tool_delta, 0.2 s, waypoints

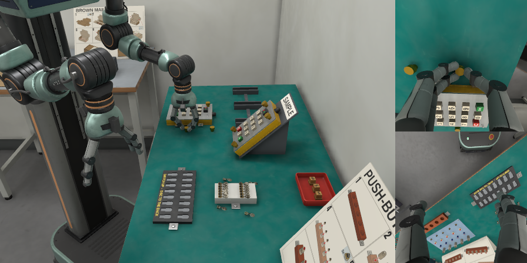R -219 477 628, 0 100 0, 61 0 79, 126, tips 0 -75 146, 12 74 147, -12 74 147. L -71 655 1071, 0 100 0, -100 0 6, 7, tips 0 13 145, 12 -12 147, -12 -10 147. Base. Camera 679, -2 54 84, 100 4 0

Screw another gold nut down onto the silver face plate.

R500500500500500500500 L500501470500501437493t500489495i500509497m500508497 B500500501
